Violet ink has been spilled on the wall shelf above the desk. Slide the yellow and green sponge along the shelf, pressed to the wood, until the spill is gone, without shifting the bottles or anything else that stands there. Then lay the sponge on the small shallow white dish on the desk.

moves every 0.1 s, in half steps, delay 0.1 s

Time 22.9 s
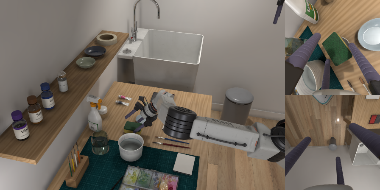C534 R677619596500600500415500447116e752603553 L493748549437576514557532576088e540662448

L537424490500500500525e505478480
L537432490e507474486
L534440492500498500504e506478492
L532448494e504484494
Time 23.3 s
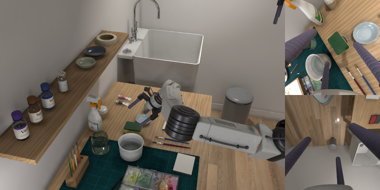C534 R677619596500600500415500447116e752604553 L500733548437576515557532576116e541657443

L528458493
L516474495
hold
hold
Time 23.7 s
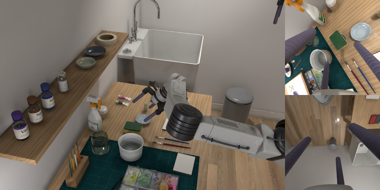C534 R677619596500600500415500447116e752604553 L505725546437576515556532576116e541655441

hold
hold
hold
hold
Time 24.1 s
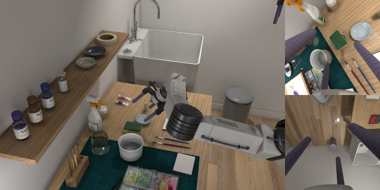C534 R677619596500600500415500447116e752604553 L504726547437576514556532576116e541655441

hold
hold
hold
hold
